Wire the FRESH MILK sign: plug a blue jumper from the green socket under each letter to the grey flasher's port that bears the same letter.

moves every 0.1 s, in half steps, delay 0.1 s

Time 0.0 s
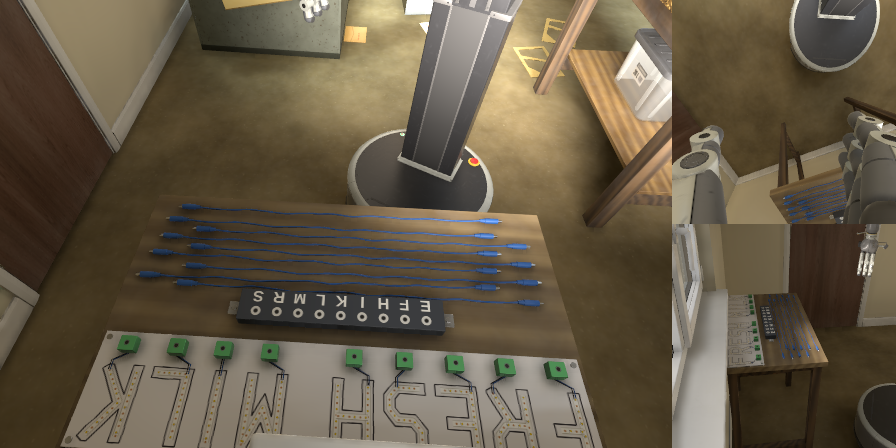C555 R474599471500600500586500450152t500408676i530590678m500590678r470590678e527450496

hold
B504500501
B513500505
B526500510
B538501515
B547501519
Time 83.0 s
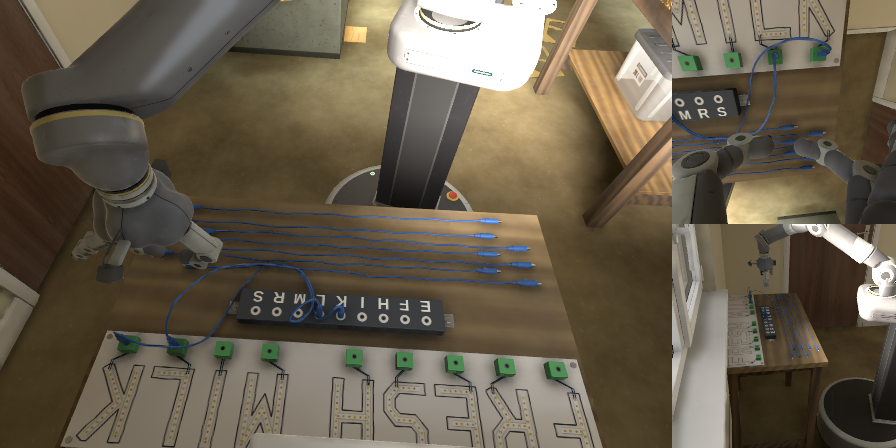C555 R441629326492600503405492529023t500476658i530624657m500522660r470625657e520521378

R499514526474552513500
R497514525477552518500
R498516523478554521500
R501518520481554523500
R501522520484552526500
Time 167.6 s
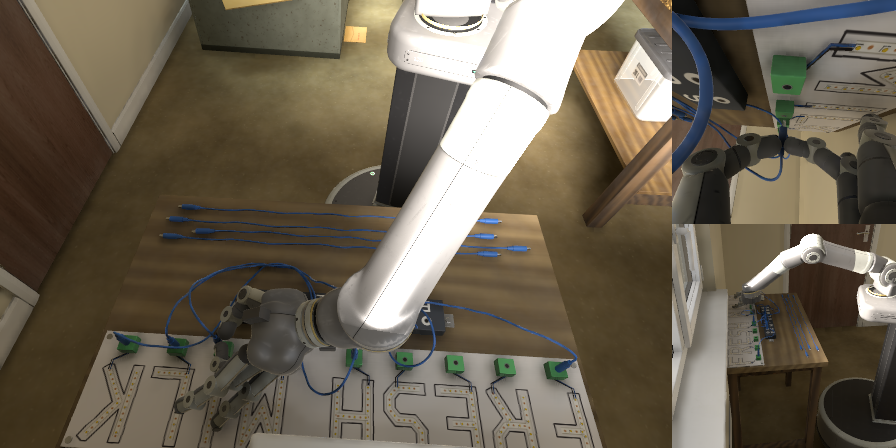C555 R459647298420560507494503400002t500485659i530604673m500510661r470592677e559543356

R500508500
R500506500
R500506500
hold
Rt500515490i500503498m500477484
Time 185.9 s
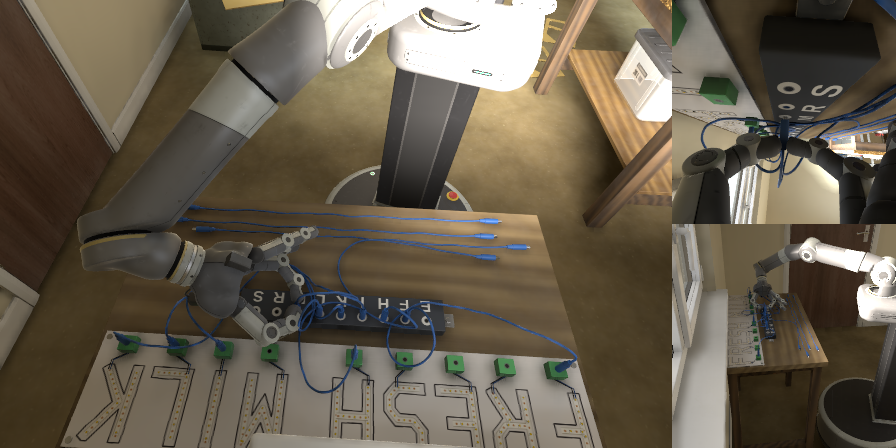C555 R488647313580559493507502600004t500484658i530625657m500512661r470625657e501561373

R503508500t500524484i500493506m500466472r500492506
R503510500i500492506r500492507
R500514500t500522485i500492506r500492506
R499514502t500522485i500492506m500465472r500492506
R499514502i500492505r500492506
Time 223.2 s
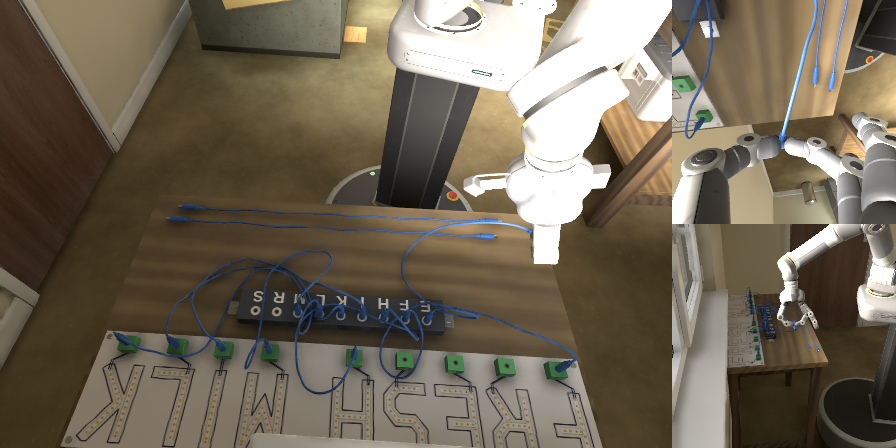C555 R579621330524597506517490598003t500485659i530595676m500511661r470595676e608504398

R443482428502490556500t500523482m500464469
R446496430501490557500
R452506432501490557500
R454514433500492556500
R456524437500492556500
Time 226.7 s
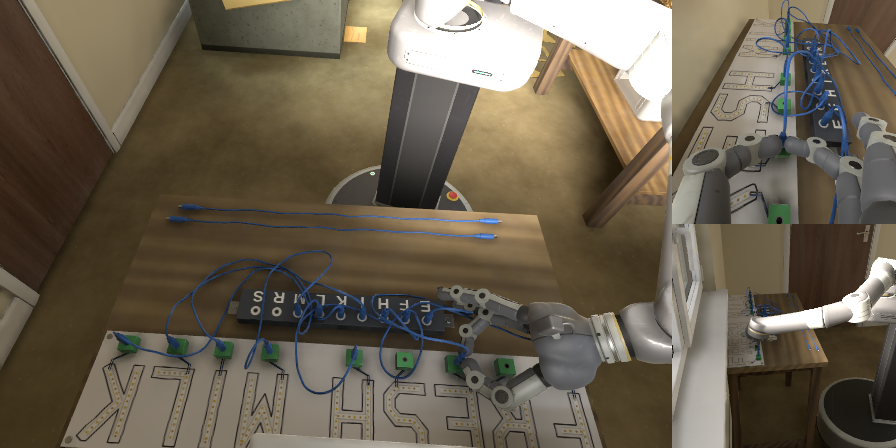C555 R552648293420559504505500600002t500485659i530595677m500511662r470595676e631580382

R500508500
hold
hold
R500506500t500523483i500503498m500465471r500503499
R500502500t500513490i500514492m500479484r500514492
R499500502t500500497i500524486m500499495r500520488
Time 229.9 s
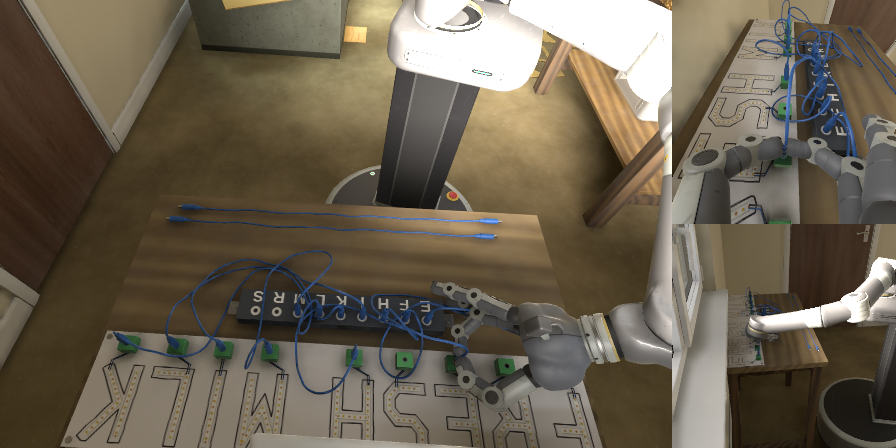C555 R548648293420559504505500600000t500487656i530603673m500511658r470604672e630580381

hold
hold
R502508501m500467476r500500499
R502504501t500512492i500507496m500477485r500508495
R502502501t500498499i500518488m500497497r500519488
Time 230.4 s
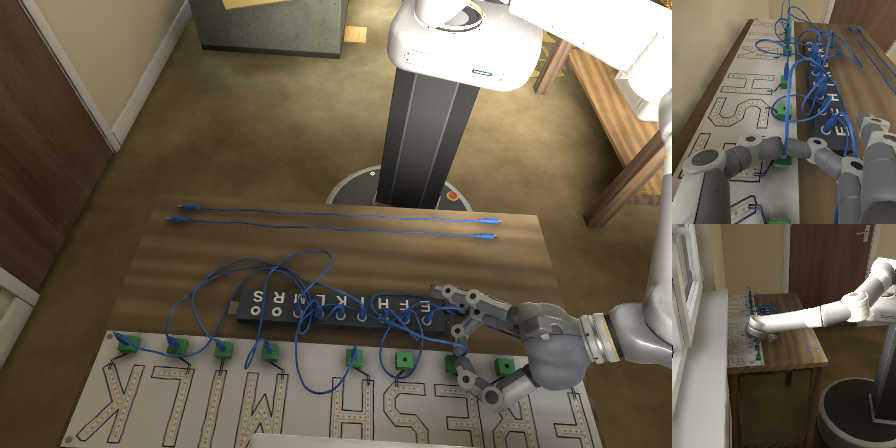C555 R549648293420560504506500600000t500487656i530599675m500510658r470598675e630580381

R502500501t500490503i500519487m500510502r500521486
R503500500t500489503i500516489m500512502r500516489
R507496500t500489502i500512491m500513502r500511491
R517484500t500494501m500506501
R526474498t500498500m500501500
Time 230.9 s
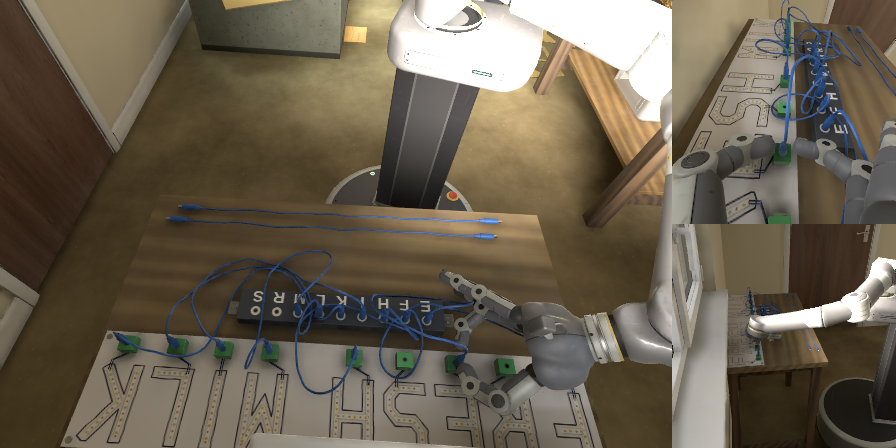C555 R551647293420560504506500600024t500475658i530623658m500523660r470622659e631579382

R530462499t500501500r500503497
R530452499
R527450500500502500500r500504496
R516456502
R481460513501500498500
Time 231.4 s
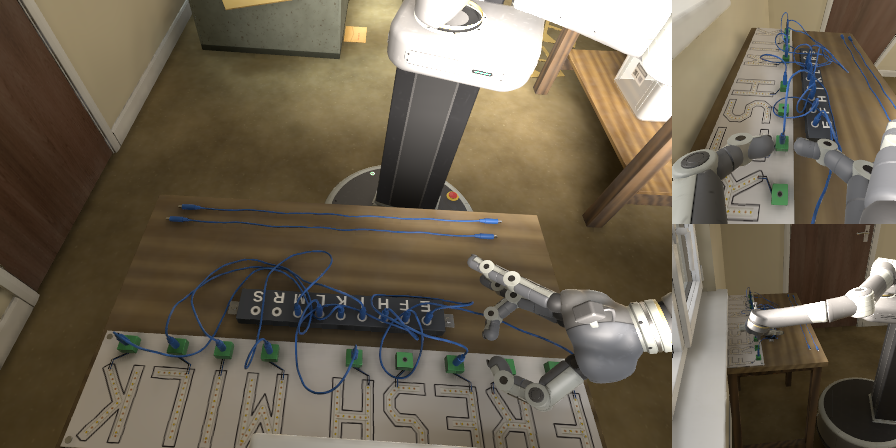C555 R558635292420560505506500600023t500476658i530624658m500522660r470622660e633573384

R445464530502500497500r500503497
R412470545502500497500
R394478557502500497500r500503497
R385484563503502495500
R382488564502502494500
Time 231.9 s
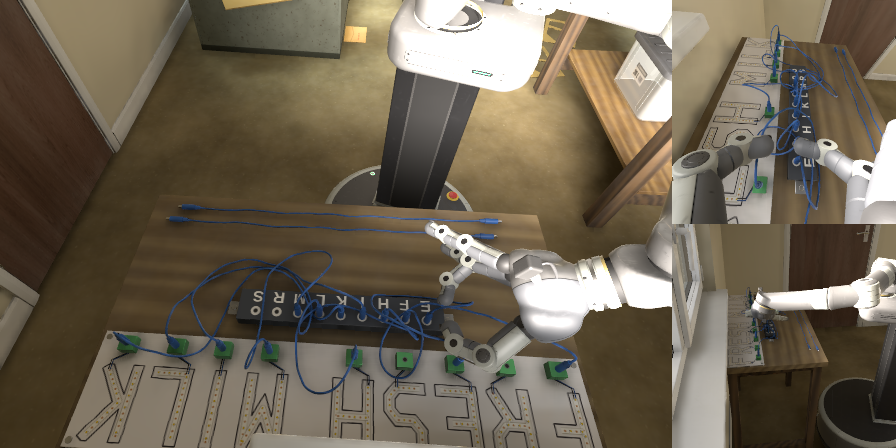C555 R534627306422563506506497600023t500476658i530624657m500522660r470621660e634562385

R379494564501500496500r500503497
R381496565502500497500
R381496565503500495500
R379500564503500495500r500503497e446452462
R380502562503500495500e434450458
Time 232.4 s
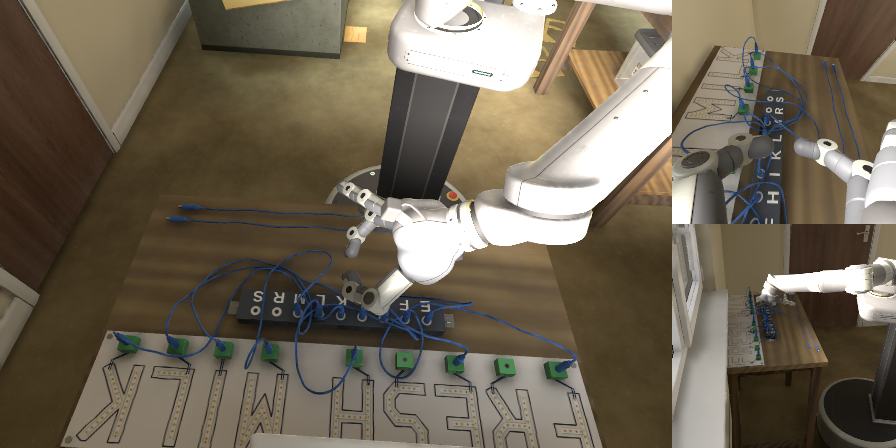C555 R500626324426566508506495600023t500476658i530624657m500522660r470620662e624550378

R380504562503500495500r500503497
R380506562502502494500r500503497
R380508562502502494500r500506495
R381512565502500494500
R380514562502500494500
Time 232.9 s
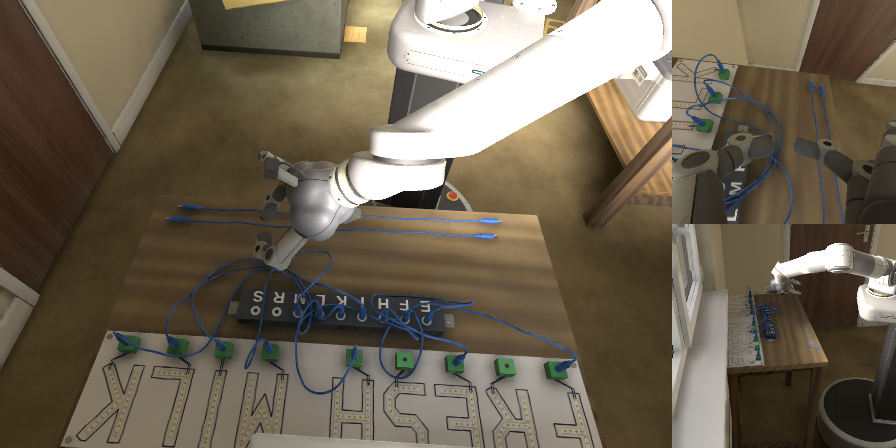C555 R471628340429570510506492599023t500476658i530624657m500522660r470620662e605539369

R380518562503500495500
R383524562505500493500e363466479
R387534560503500492500
R389544557501500491500
R405560548504502491500
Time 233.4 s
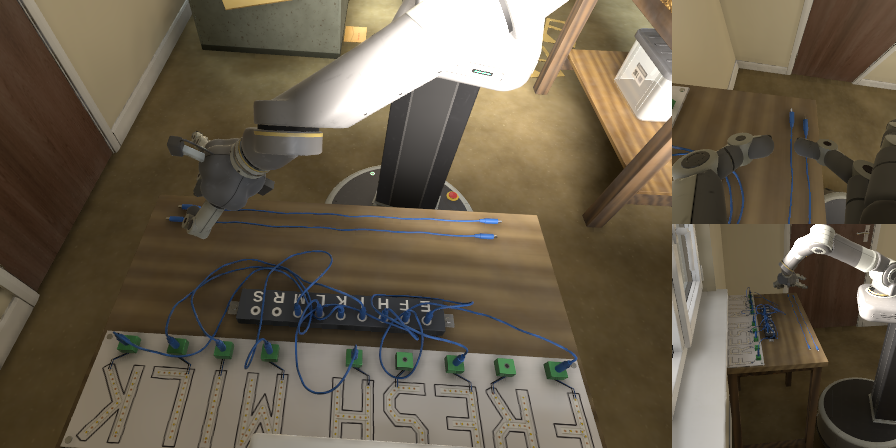C555 R435637359435575514506487599023t500476658i530624657m500522660r470624657e561530361

R427572537503502492500
R459572520501500496500
R485560507
R500534500
hold
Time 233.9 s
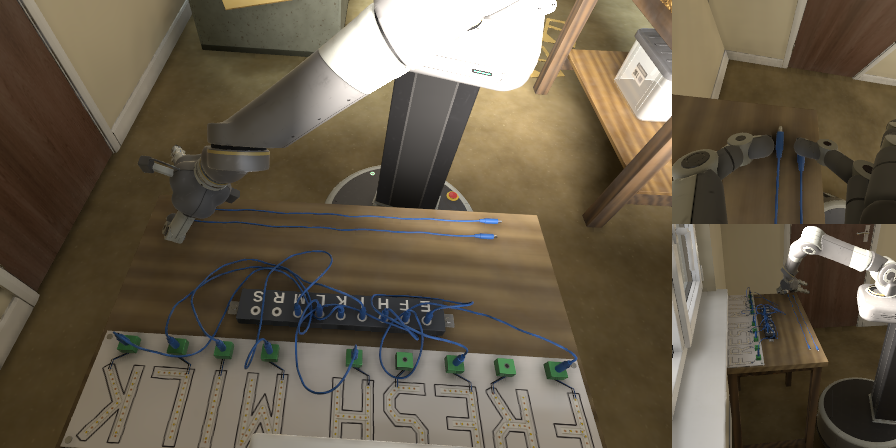C555 R425653365438577516506485599023t500476658i530624657m500522660r470624657e545537360

R500500500
hold
R500502500t500504500m500496500
R501510498t500505500m500495500
R500520500m500495500
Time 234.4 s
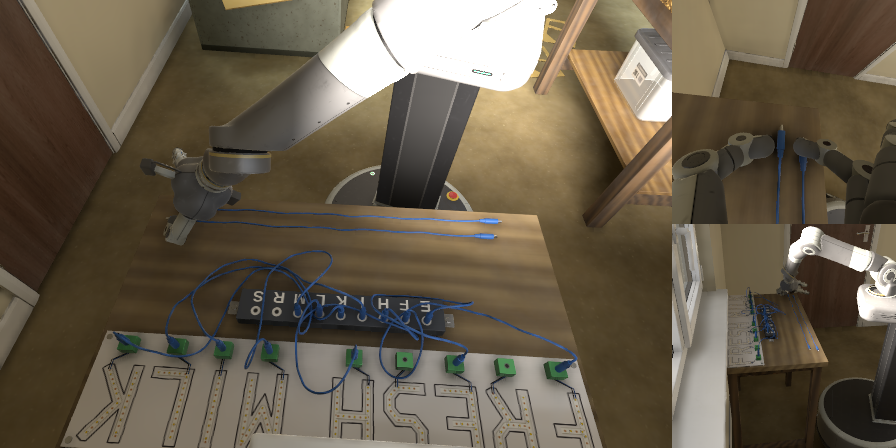C555 R425654365438577515506485599020t500477658i530624657m500520660r470624657e544538360

R500522500t500504500m500495500
R502516501t500503500m500495500
R502510501t500503500m500495500
R500506500t500504499m500495500
R500506500t500504499m500495500
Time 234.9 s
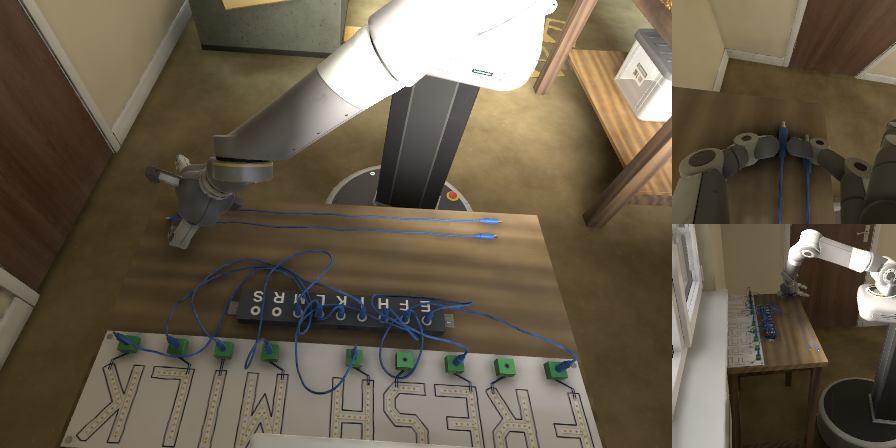C555 R425658365438577515506486599006t500483658i530624657m500512660r470624657e543541359

Rt500504500m500495500
Rt500499500m500499499
Rt500507495i500498501m500486491r500498501
R500502503t500515489i500495504m500474480r500495504
R502498501t500522484i500492506m500466471r500492506
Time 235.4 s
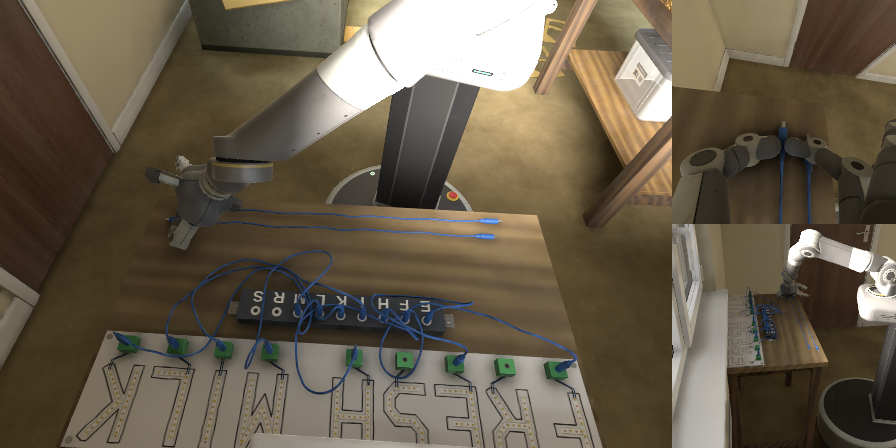C555 R425658365438577515506486599003t500484657i530622659m500511660r470622659e543541359

R500488500t500522485i500492506r500492506
R500478500t500520486i500492506m500468475r500492506
R500470500t500518488i500492505m500472480r500492505
R500466500t500515491i500492505m500477485r500492505
R500466500t500512493i500492505m500482489r500492505
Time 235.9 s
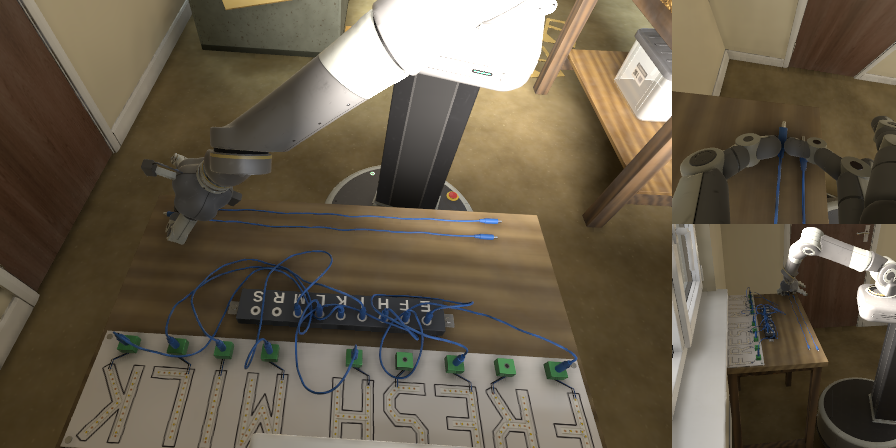C555 R425652365438577515506486599003t500484658i530610668m500510660r470610668e545537360

R499472502i500492505r500492505
R500486500i500492505r500492505
R500496500i500492504r500492504
Ri500491504r500491504
hold
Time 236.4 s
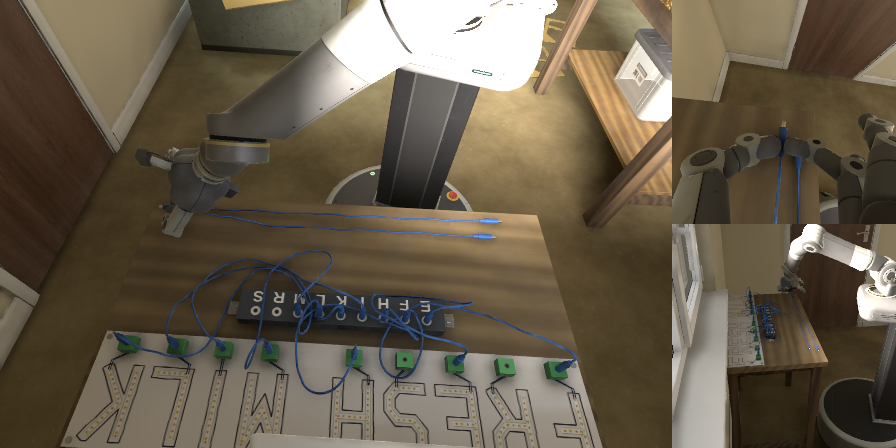C555 R425648365438577515506485599003t500484659i530598674m500510661r470598674e546535361

R500496497
R503476485501500496500
R511452471500502490500
R528436454496506478500t500513492m500480487e500444527
R545432439494508464500e485434538
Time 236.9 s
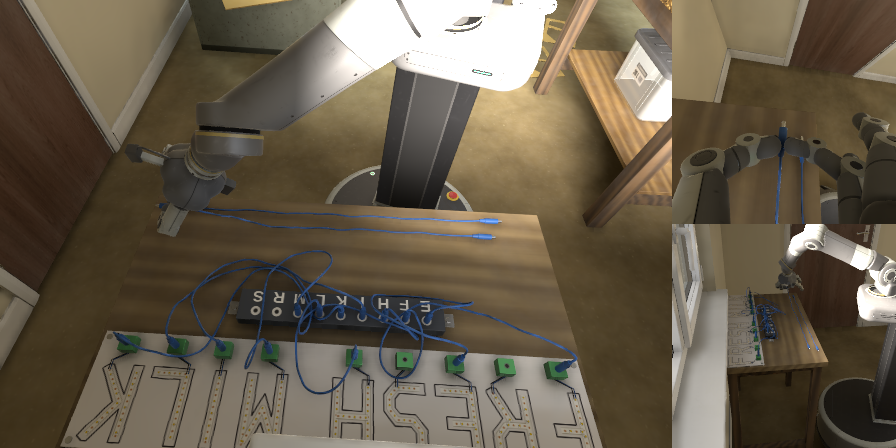C555 R427641360443580516506486599003t500484659i530595676m500510661r470595676e547532362

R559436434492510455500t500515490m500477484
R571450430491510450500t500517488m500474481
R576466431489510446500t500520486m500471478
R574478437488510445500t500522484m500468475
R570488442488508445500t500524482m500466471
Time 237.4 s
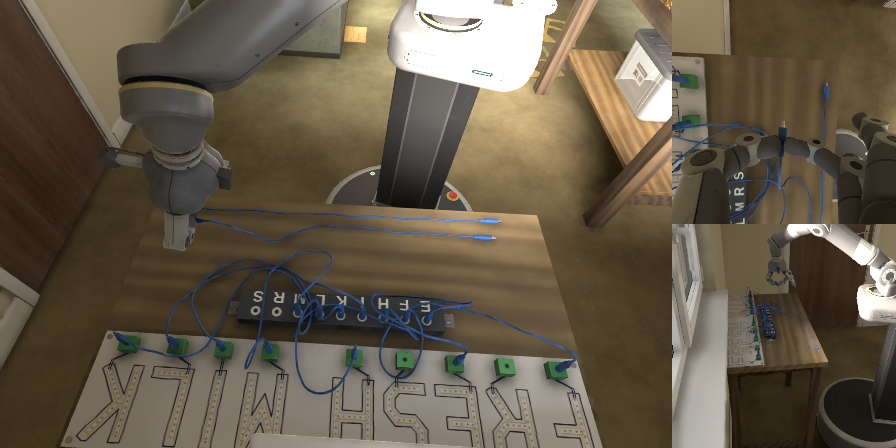C555 R448628340489599510511491599003t500484659i530595676m500510660r470595676e537518372

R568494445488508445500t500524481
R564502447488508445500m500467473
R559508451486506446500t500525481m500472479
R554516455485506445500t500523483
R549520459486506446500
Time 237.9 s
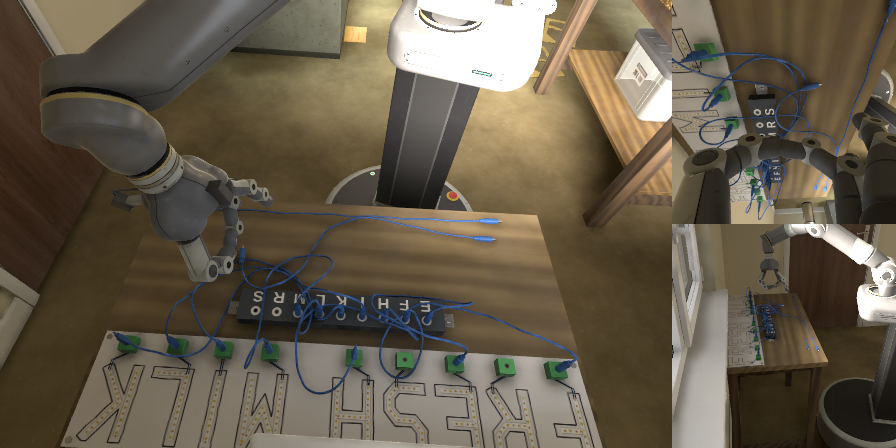C555 R467628325538593498515496599000t500487658i530595676m500504655r470595676e519527375

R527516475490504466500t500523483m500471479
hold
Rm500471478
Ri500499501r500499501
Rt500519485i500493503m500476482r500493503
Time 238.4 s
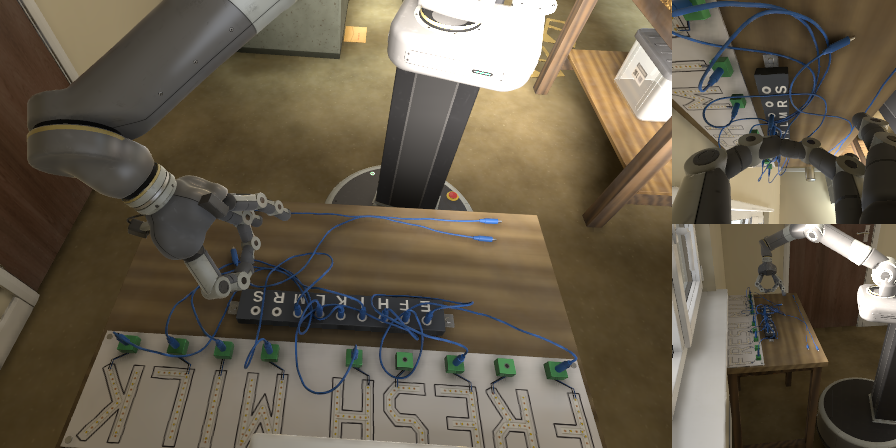C555 R471630322551586493516498599000t500487659i530595676m500503656r470595676e512532375

Rt500516488i500491503m500481487r500491503
Rt500513490i500492503m500485490r500492503
R497488505501506506500t500508492i500502500m500490493r500502500
R495472511505514513500t500498497i500516493m500505500r500516493
R491466520510524524500t500487500i500527486m500519504r500527486
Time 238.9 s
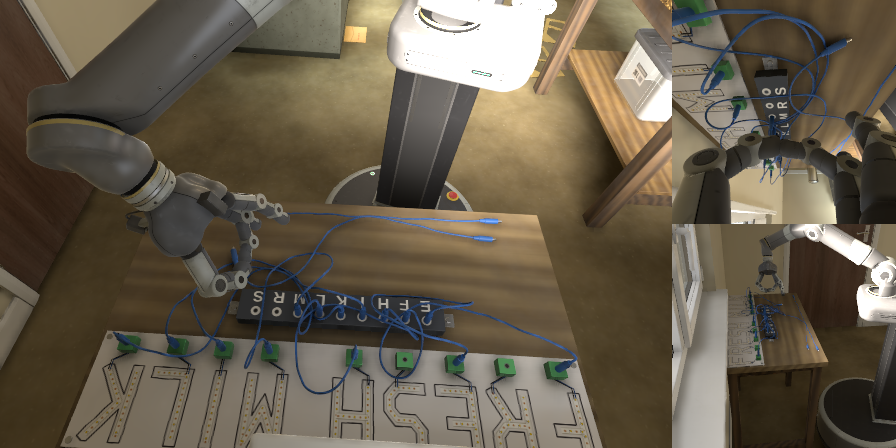C555 R470627323546588492521498598000t500485658i530592678m500504655r470592678e516528376

R484472530515532535500t500486501i500524486m500523505r500524486
R479484537520538538500t500489501i500518488m500518505r500518488
R476494537524540539500t500495500i500513491m500508502r500513491
R476506534528542537500i500509494m500501501
R478514531532542535500t500501500i500507495m500499500r500507495
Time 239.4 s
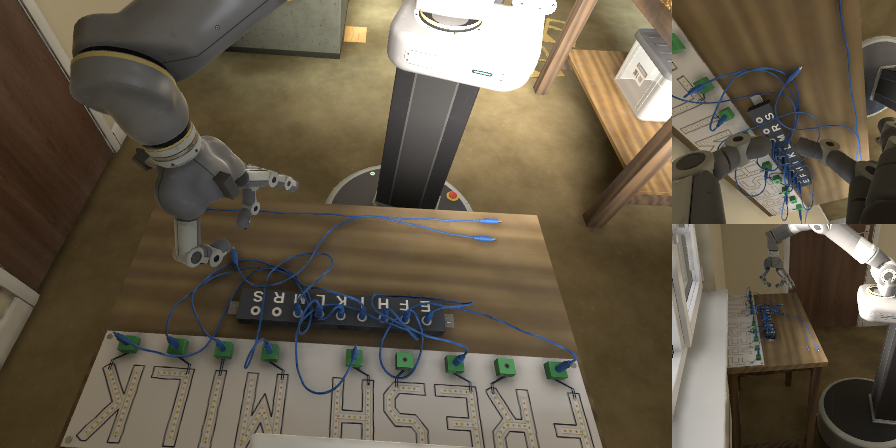C555 R464623332516599498552494585028t500473658i530620661m500525660r470620661e533517374

R479524529537540534500
R482532526540540530500m500499500
R482546522542540527500t500501500i500501499m500499500
R482558519543538523500t500501500m500499500r500501499
R486572512541534519500m500499500
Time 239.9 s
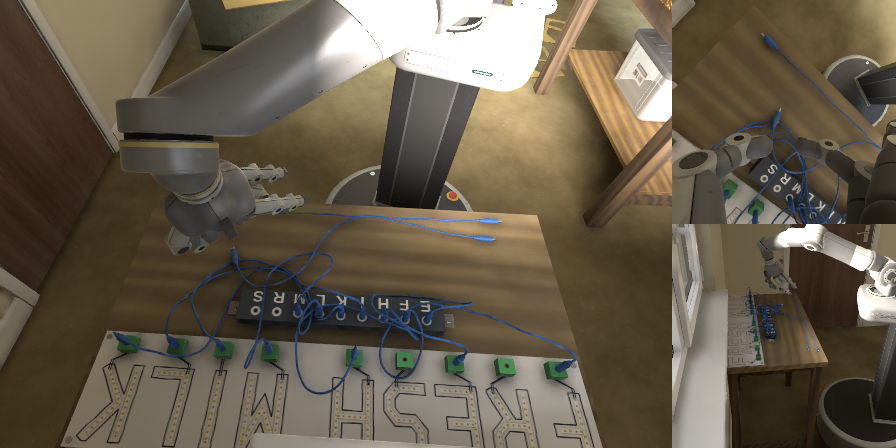C555 R458632340494595532583487554026t500474658i530624657m500523660r470624658e547533361

R489586509537530514500t500501500m500499500
R495582507523520509500t500501500m500499500
R497566505m500499500r500502498
R500538503500500500500t500501500
hold
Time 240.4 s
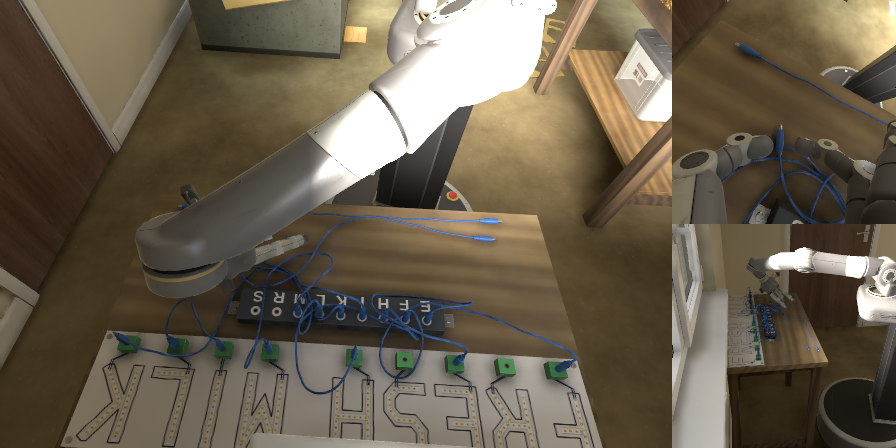C555 R456652343494584554593485534024t500475658i530625657m500522660r470623659e540562355

hold
hold
hold
hold
R498514499498500499500t500505500m500495500r500502498
R498528499
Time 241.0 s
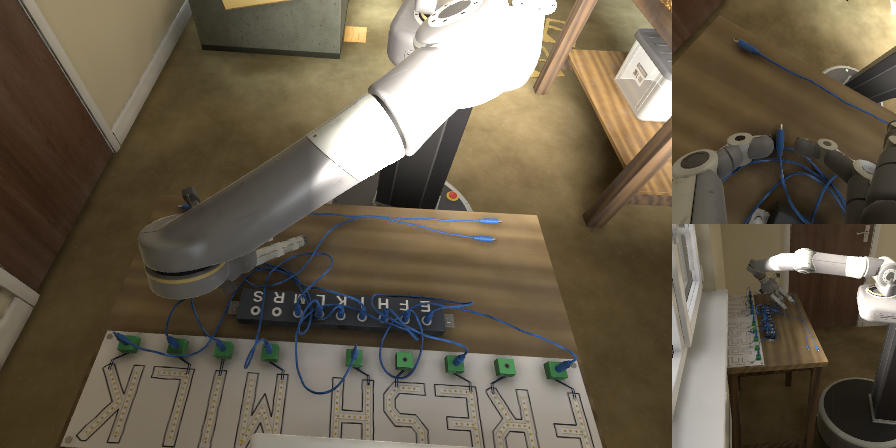C555 R456653343494585553593485534023t500476658i530625657m500522660r470623659e540563355

R498528499m500495500
R501518498t500504500m500495500
R500510500t500503500m500495500
R500506500t500503500m500495500
Rt500504500m500495500
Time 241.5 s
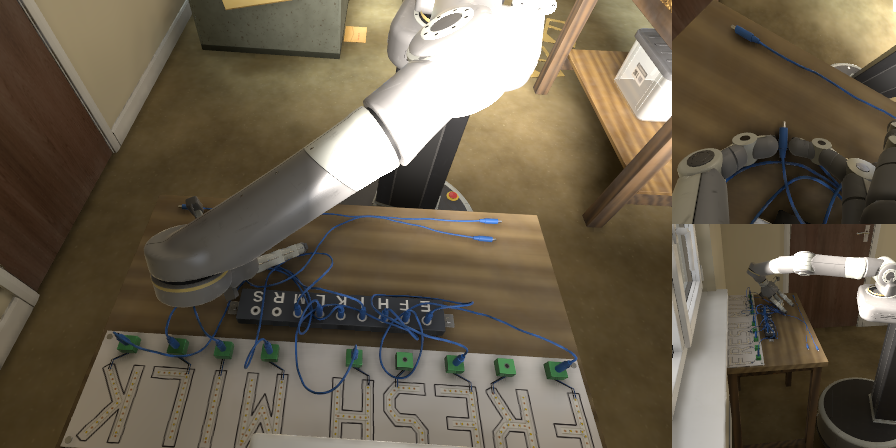C555 R456658342494585553593485534010t500481658i530625657m500515660r470622659e539566355

Rt500504500m500495500
Rt500504500m500495500
Rt500503497i500498502m500493496r500501499
R500500500t500503498i500497503r500500499
R500496500t500504497m500493496r500499500
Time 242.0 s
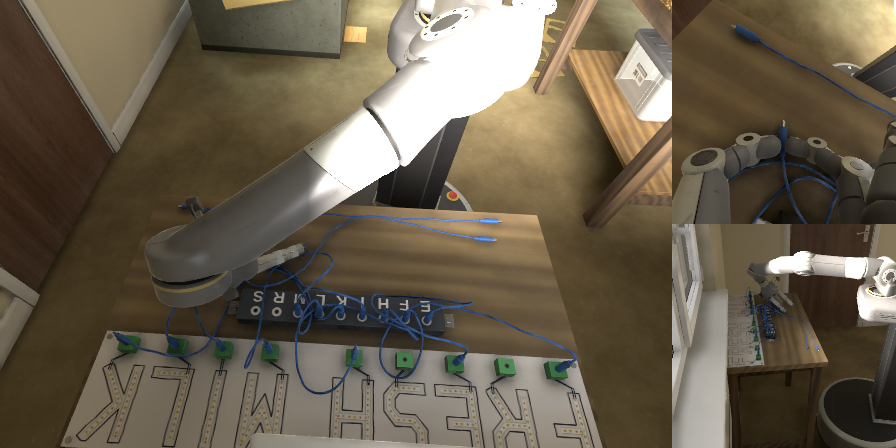C555 R456658342494585552593485534003t500484659i530625657m500511661r470622660e539566355

R500488500i500497503m500492496r500499500
R500480500t500506497i500497503r500501500
R499470502i500496503m500491495r500501499
R499466502i500496503m500490495r500501499
R500468500t500507496i500497503m500489494r500497502
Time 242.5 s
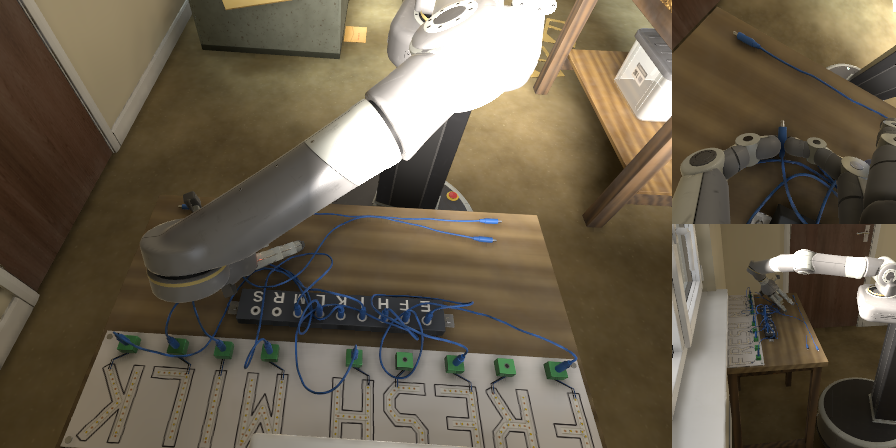C555 R456653342494585552593485534003t500484658i530618663m500510661r470617663e540562355

R501474498i500494504r500495504
R500486500t500508496m500488493r500494504
Rt500508495i500498502m500487492r500495504
hold
Rt500509494i500505497m500486491r500496502
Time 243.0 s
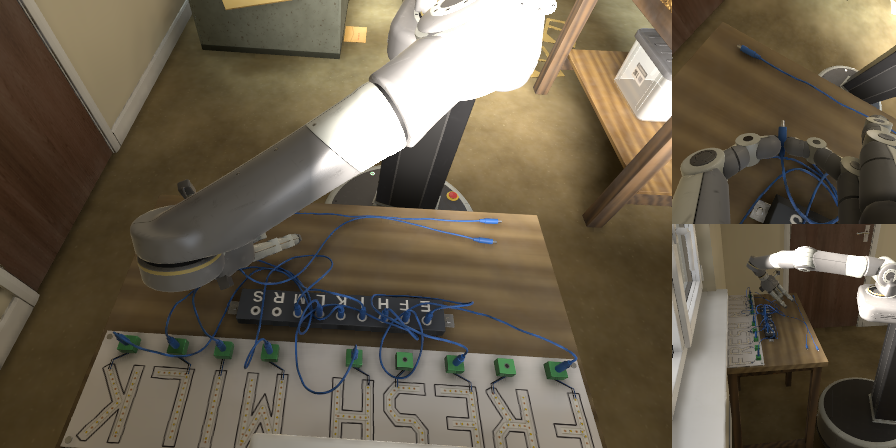C555 R456649342494585552593485534003t500484658i530608670m500510661r470612668e540560355

Rt500510494i500502498m500485491r500501499
Rm500484490r500501499
R502486494497500500500i500498501r500496502
R503460482492502497500t500511493i500494504m500483489
R509436470482502495500i500492505m500482489r500494504
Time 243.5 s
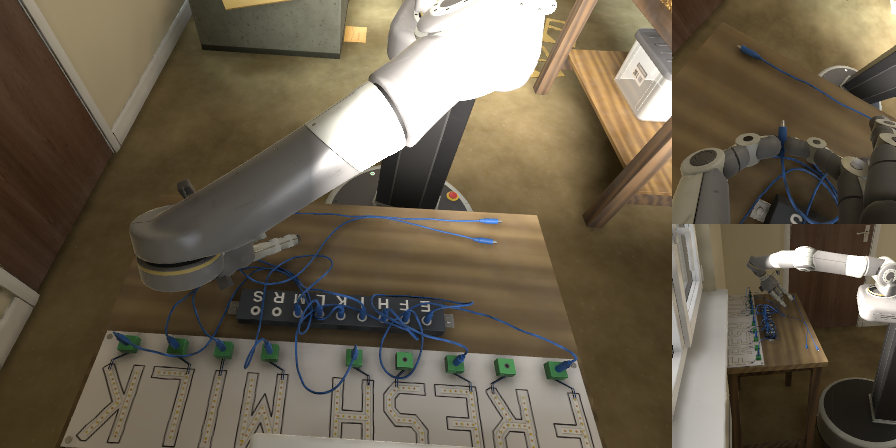C555 R456646341495586551593485534003t500484658i530611668m500510661r470608670e540557356

R520424461467502491500t500512493m500482488r500493504
R532426459455502488500
R536442462447504485500t500513492i500496502m500480487r500496502
R536462467445502484500i500496502r500497501
R535478471447502482500m500479486
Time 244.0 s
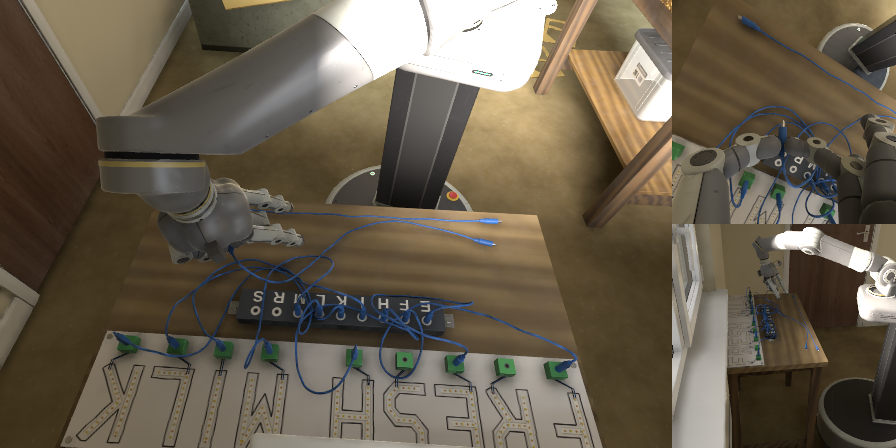C555 R462630331504598520592489536003t500484659i530603673m500510661r470600674e544535361

R534488475447502482500t500514491i500497501m500478485
R531496477447500482500i500499500
R529506479445500481500t500515490i500501499m500477484r500502499
R527514480445500481500i500503498r500504498
R523522482445498481500t500516490i500504498m500476483r500505497
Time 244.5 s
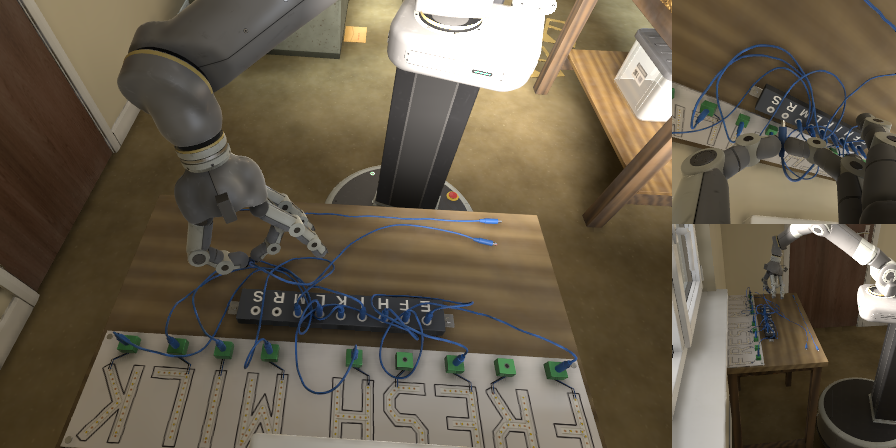C555 R473628321522591464591494540003t500484659i530600674m500510661r470599674e538515374

R520530482445498481500m500475482
R517538483448498480500t500516489
R512546484451496480500t500517489m500474481
R506552487460498484500
R503556492479500492500t500518488m500473480r500500501
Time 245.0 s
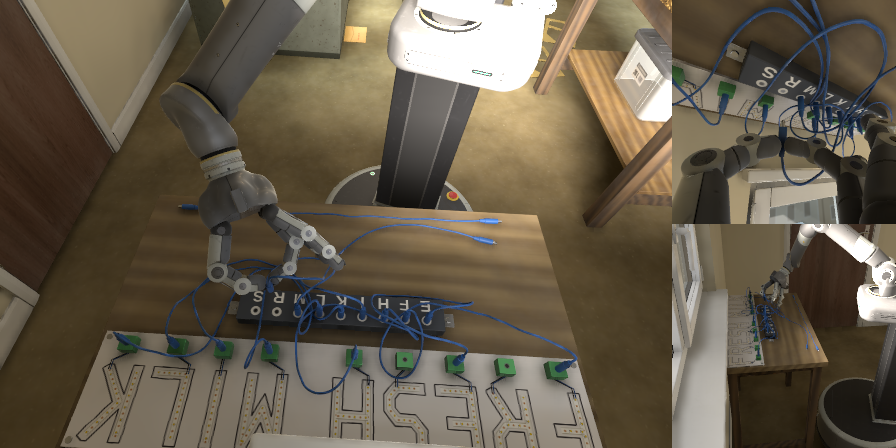C555 R478637316536560428590499544003t500484659i530603672m500510661r470603672e516523379

R503546495492500497500t500519487i500499500m500471479r500499501
R502522497i500498501r500498501
Rt500517489i500495503m500473482r500496502
Rt500514491i500492504m500478486r500493503
Rt500513492m500480487r500493503
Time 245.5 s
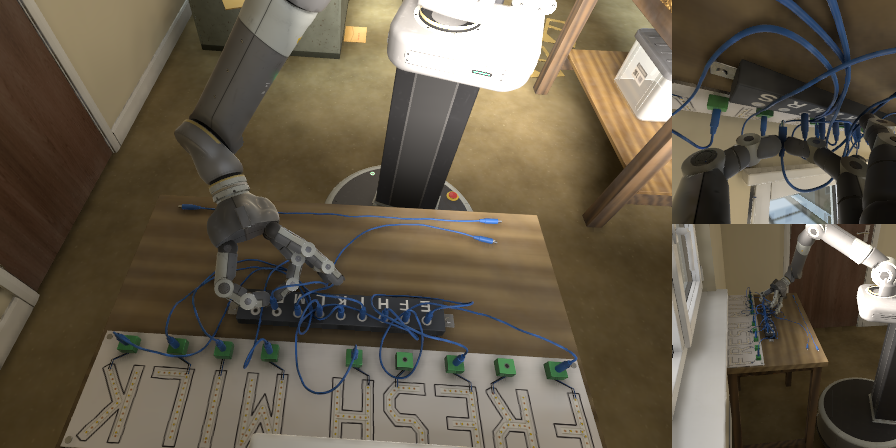C555 R478644314537554424590500544003t500484659i530600674m500510661r470601673e512528378

hold
hold
hold
R502508501e499510494
R500514503497500500500e496514495
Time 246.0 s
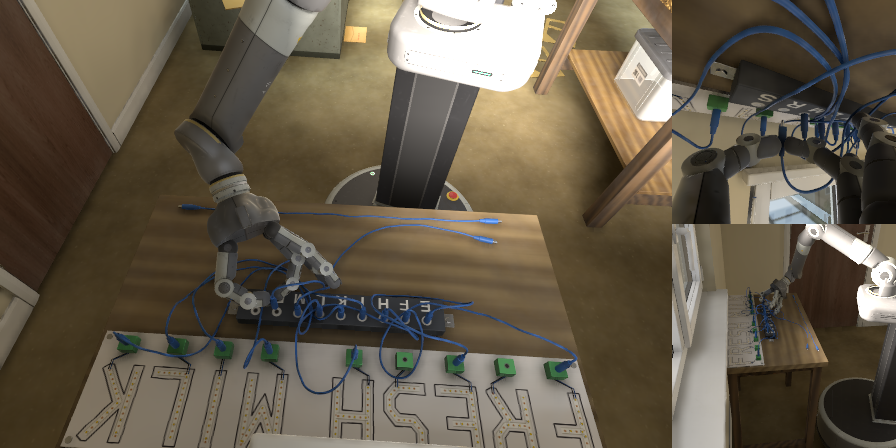C555 R478644314537554425590500544003t500484659i530595676m500510661r470595676e512528378

R499514502
R499510502
R500508500
R500508500
R500506500
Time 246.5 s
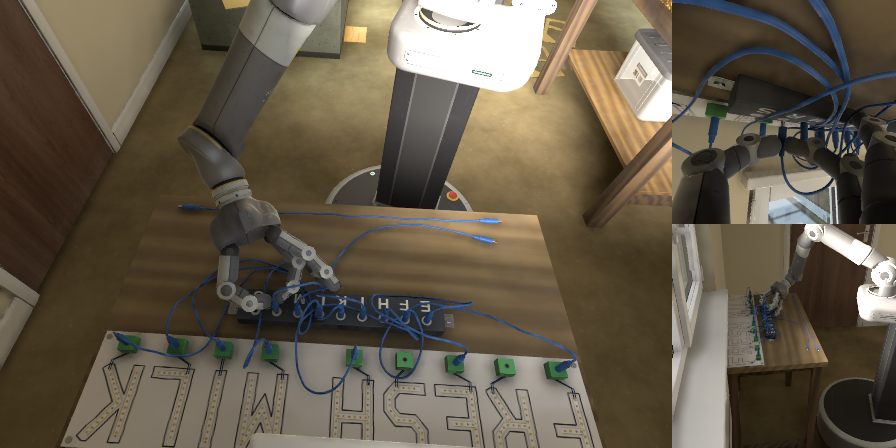C555 R478648315537553424590500544003t500484659i530595676m500510661r470595676e511532377

R500504500
R500506500t500516490m500476484
Rt500518488m500473481
R500506500t500520486m500470477
Rt500522484m500467474
R502508501t500524482m500465470
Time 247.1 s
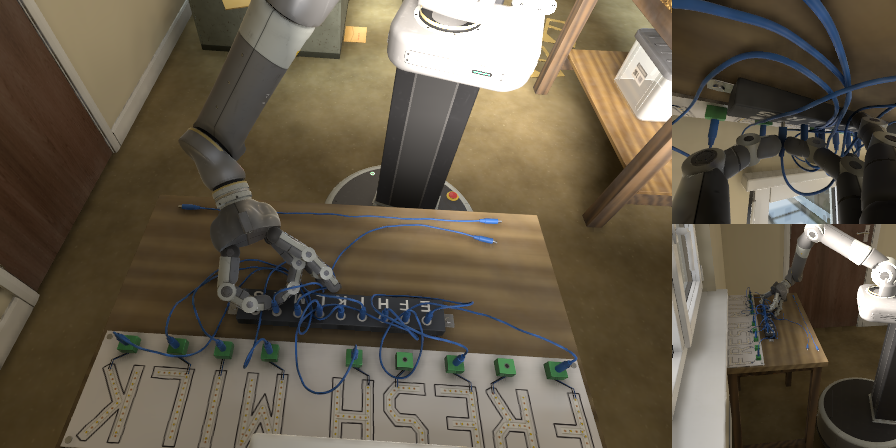C555 R478648315537553424590500544003t500484659i530595676m500510661r470595676e511532376

Rt500525482m500463469
R500508500
R502508501
R502508501
hold
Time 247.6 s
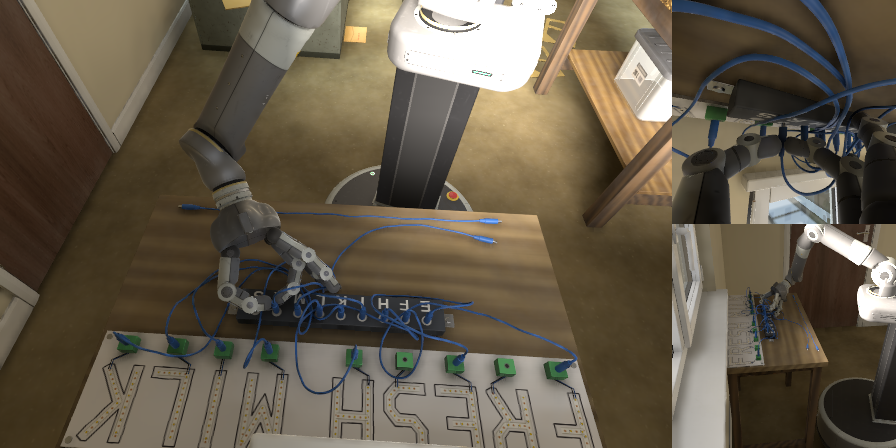C555 R478648315537553424590501544002t500485659i530595676m500510661r470595676e511532376

hold
R502506501t500523483i500503499m500466472r500503499
R502502501t500513490i500514493m500480485r500513494
Rt500501497i500521487m500500496r500524486
R502500501t500496499i500524484m500507499r500521486
R501494498506498502500t500495499i500516489m500508499r500518486
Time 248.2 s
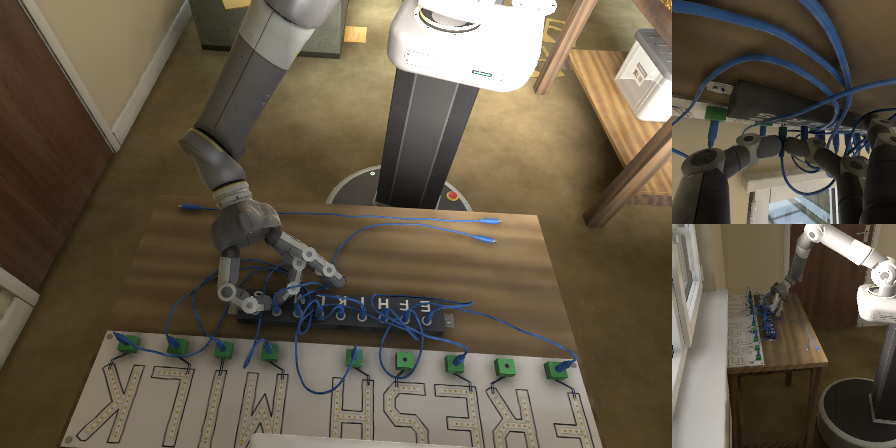C555 R478648315537553424590500544003t500484658i530610668m500511660r470611668e511532376

R502486494509500504500i500511492m500508501
R504488491511500505500t500498500i500505496m500503501
R504496488511500505500
R501500491m500499500
Ri500501499
